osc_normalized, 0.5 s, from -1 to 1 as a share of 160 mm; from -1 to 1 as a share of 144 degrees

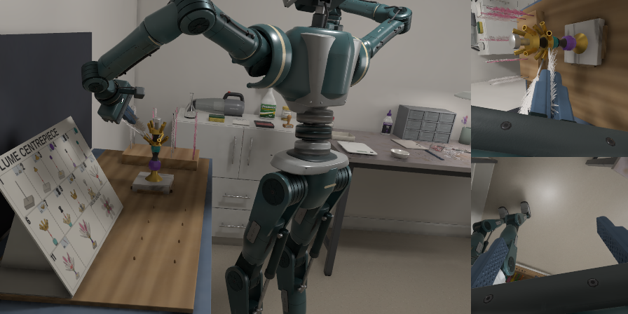R 314 -475 502, 0 0 -100, 0 -100 0, 110. L 256 503 272, 36 -69 -63, -29 56 -78, 1. Base. Camera -784 1070 548, 69 -66 -30, -66 -74 11

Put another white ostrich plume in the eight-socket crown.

[0.000, 0.000, 0.000, 0.000, 0.000, 0.000, -1.00, 0.026, -0.047, -0.049, 0.001, -0.001, -0.002, 1.00, 0.000, 0.000, 0.000]
